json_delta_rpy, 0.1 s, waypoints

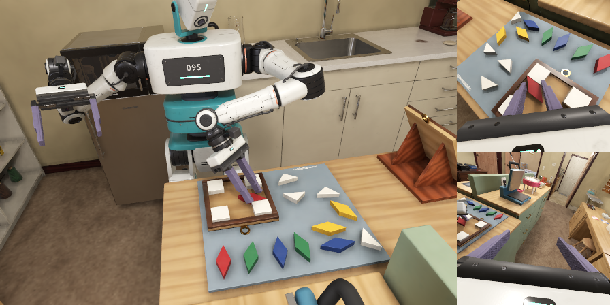R 433 -322 269, 84 31 -44, 40 -91 11, 128. L 477 158 52, 35 45 -82, 78 -62 -1, 40. Base. Camera 1144 90 669, -82 1 -57, 5 100 -6

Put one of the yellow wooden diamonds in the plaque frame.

{"right": {"position": {"x": -0.3, "y": -0.2, "z": -0.2}, "rotation": {"roll": 0.0, "pitch": 0.0, "yaw": 0.4}}, "left": {"position": {"x": 1.0, "y": 1.1, "z": 11.4}, "rotation": {"roll": 0.0, "pitch": 0.0, "yaw": -0.1}}, "base": {"forward": -0.5, "left": 0.0, "turn_left": 0.0}}
